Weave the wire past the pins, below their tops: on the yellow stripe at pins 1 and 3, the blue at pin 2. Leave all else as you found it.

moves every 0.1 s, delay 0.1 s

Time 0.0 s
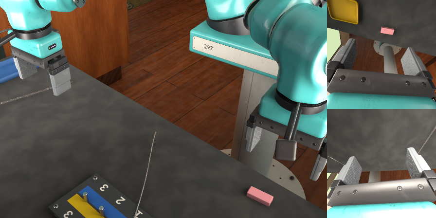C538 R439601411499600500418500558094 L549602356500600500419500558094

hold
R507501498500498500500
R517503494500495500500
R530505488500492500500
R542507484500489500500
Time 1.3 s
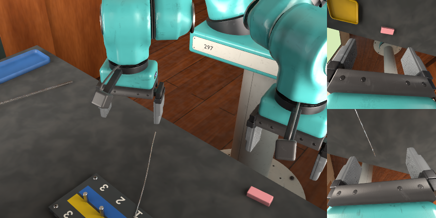C538 R490610392500600500401500515094 L549602356500600500419500558094

R518503493500495499500
R508501497
hold
R500500500500500500500
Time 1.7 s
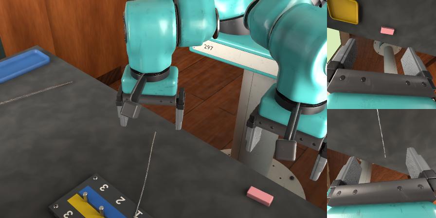C538 R494610390500600500401500510094 L549601356500600500419500558094

R500500500500500500481
R499506500
R499517500500500500468
R499527500
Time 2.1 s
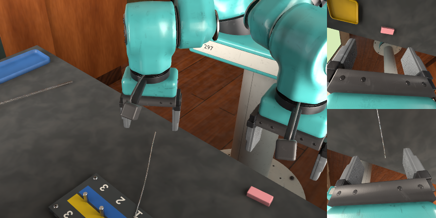C538 R494612390500600500401500510077 L549602356500600500419500558094

R499532500500500500470
R499532500
R500529500500500500473
R500523500
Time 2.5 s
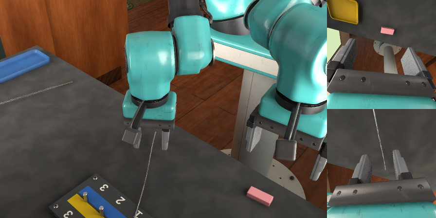C538 R494627390500600500400500510037 L549601356500600500419500558094

R500517500
R500510500
hold
hold
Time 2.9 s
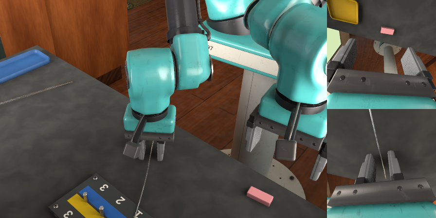C538 R494632390500600500401500510028 L549602356500600500419500558094

R500500500500500500472
hold
hold
hold
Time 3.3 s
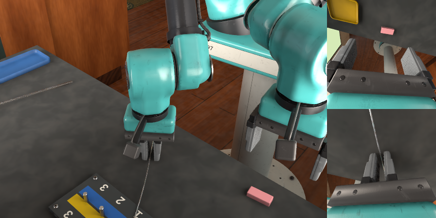C538 R494632390500600500401500510005 L549602356500600500419500558094

hold
hold
hold
hold
R498491500504498501500
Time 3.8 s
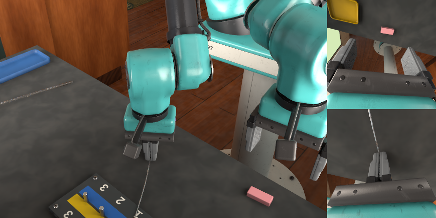C538 R494632390500600500401500510000 L549602356500600500419500558094

R494481500509497502500
R491474500512496504500
R488471498515494504500
R485470496516492505500
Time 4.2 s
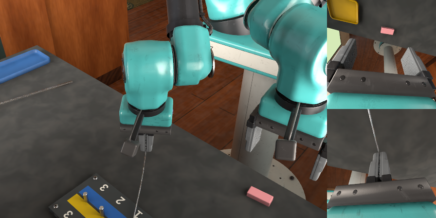C538 R490622390495598517400494503000 L549601356500600500419500558094

R484471495516491505500
R484472493515490506500
R483475491513488506500
R483478490512487506500
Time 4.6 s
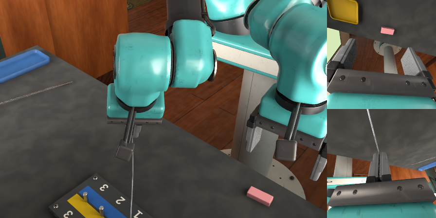C538 R483610386483592536402488485000 L549602356500600500419500558094

R482479489511487507500
R482481488509486508500
R483483487508485508500
R484483486508485508500
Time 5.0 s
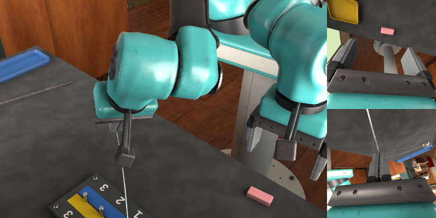C538 R476602380465583543409481463000 L549602356500600500419500558094

R484484485507484508500
R485485484506483507500
R486486483505483507500
R485488483504483507500
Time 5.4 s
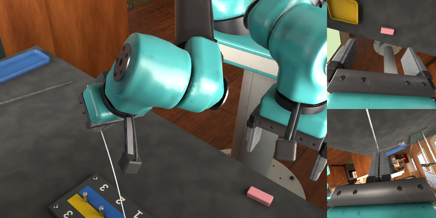C538 R470596373447574540423478440000 L549602356500600500419500558094

R484491484503483505500
R483494484502482503500
R482497485500481502500
R482498484499481501500
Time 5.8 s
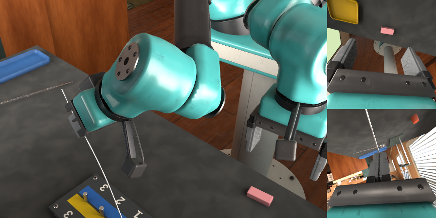C538 R464594367435571529440477424000 L549602356500600500419500558094

R482498483499481500500
R483499482499481500500
R485499481499481500500
R487499481499482500500
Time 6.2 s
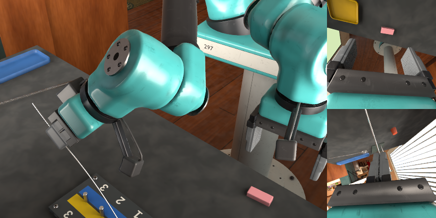C538 R456594358430571507467477409000 L549602356500600500419500558094

R487501483499483499500
R483507485497484496500
R479514487495486491500
R478520489495488488500
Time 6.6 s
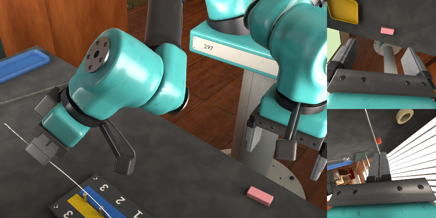C538 R450597352435575489487475404000 L549602356500600500419500558094

R477525491495490486500
R479530496494493484500
R481532500494497482500
R485533503495500482500
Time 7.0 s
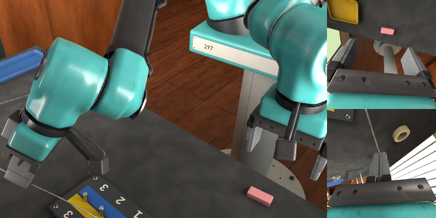C538 R441609350456587478490471405000 L549601356500600500419500558094

R488535506495502482500
R493535509495504483500
R496533511495505484500
R499528511496506486500
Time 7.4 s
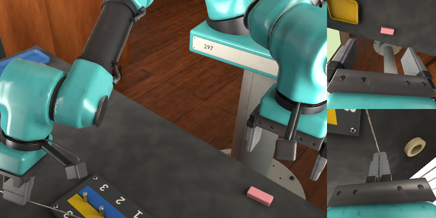C538 R438624353478594472478468408000 L549602356500600500419500558094

R500522510497505489500
R501512506498503495500
hold
hold
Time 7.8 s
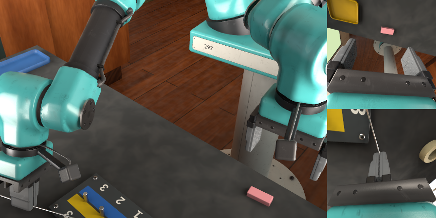C538 R438630356486594470470467411000 L549601356500600500419500558094

R499500500501500500500
hold
hold
R500494506501503504500
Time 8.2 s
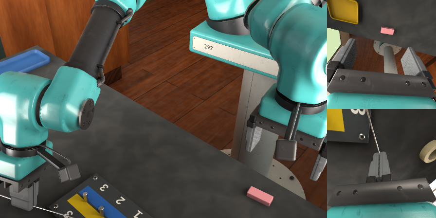C538 R438630356486595471470468410000 L549601356500600500419500558094

R502488513503507508500
R505482517505510511500
R508481519506511512500
R510479518506512512500 L500500500
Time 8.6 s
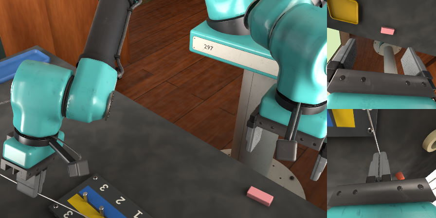C538 R441623362470593479462468413000 L549602356500600500419500558094

R511480518507513512500
R512481517507513512500
R512484516507514510500
R514490518505515506500
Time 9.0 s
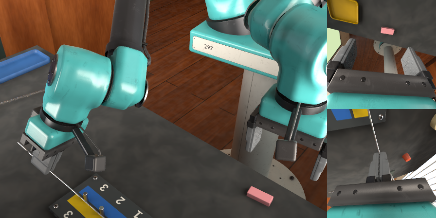C538 R447616369453588495450470419000 L549602356500600500419500558094

R515496520502517503500
R517498520501518501500
R518499520501518501500
R517500517501516500500
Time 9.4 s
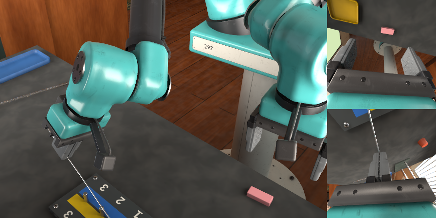C538 R455615377452588508432469433000 L549602356500600500419500558094

R515501514500514499500
R511508513496511497500
R508515513491509495500
R505521512488507494500
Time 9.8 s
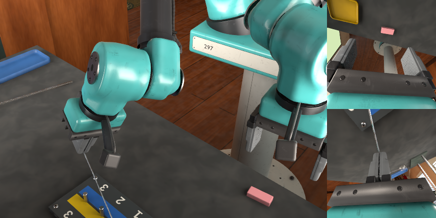C538 R461619381459591509420469448000 L549602356500600500419500558094

R504524510487507493500
R507523510487507494500
R510519510489508495500
R515514510492511497500
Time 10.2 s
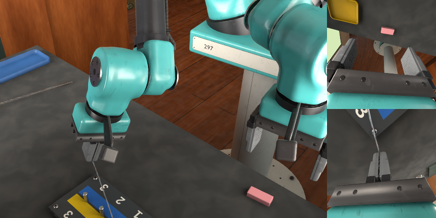C538 R464628384467594494413467464000 L549602356500600500419500558094

R519510511496514498500
R521506510498514499500
R517504509500512500500
R502503505501502500500
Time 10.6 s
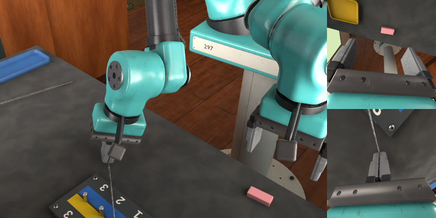C538 R473630387467594495407467483000 L549602356500600500419500558094

R487502502501492500500
R476501498502486500500
R472500496503483500500
R473499494503483500500
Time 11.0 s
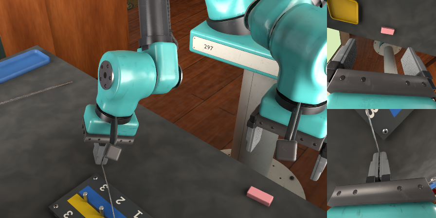C538 R466631385468594491411467469000 L549602356500600500419500558094

R474497493503484501500
R478492493507486504500
R482486493511488507500
R486483494513489508500
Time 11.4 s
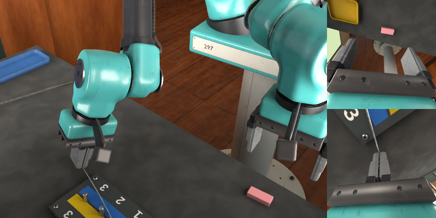C538 R456627380467594491423468444000 L549602356500600500419500558094

R488483494513490509500
R487486493510488509500
R485490490507486507500
R484495488504484504500
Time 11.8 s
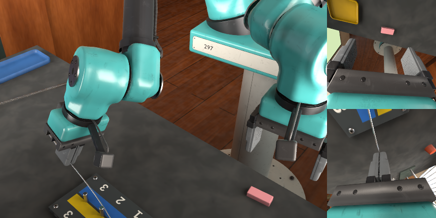C538 R452621375458591496439469427000 L549602356500600500419500558094

R483498487502483502500
R484499485501482501500
R485500485500483501500
R487504487498486498500
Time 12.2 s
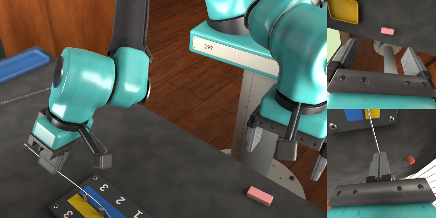C538 R446621368460590487461469413000 L549602356500600500419500558094

R489508490496489495500
R491513493495492490500
R492518494494493487500
R492518493495493488500
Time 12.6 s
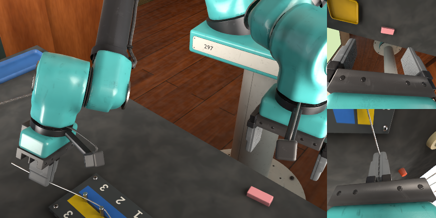C538 R443626364476594475469468411000 L549602356500600500419500558094

R492515491496491490500
R493510487498488493500
R493505485499487497500
R495503493501494499500
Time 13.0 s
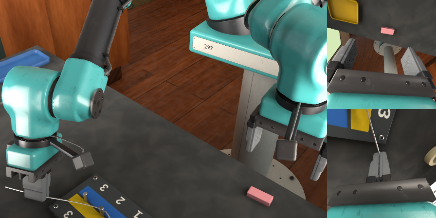C538 R442631359492595469480468407000 L549602356500600500419500558094

R498501504503503500500
R500500513506510499500
R502500518507515499500
R504501519507517499500
